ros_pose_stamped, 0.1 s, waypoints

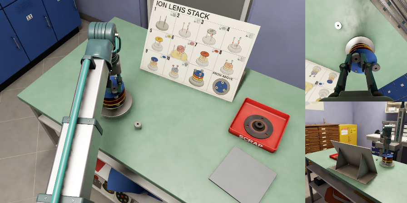R 705 350 142, 0 0 -100, -65 76 0, 24. Camera 273 -124 845, 50 36 -78, 55 -83 -3
pose: {position: {x: 0.7054, y: 0.3503, z: 0.1419}, orientation: {x: 0.343, y: -0.939, z: 0.000, w: 0.000}}
gripper: {position: 0.0238}

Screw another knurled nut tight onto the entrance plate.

pose: {position: {x: 0.7056, y: 0.3503, z: 0.1422}, orientation: {x: 0.349, y: -0.937, z: 0.000, w: 0.000}}
gripper: {position: 0.0360}
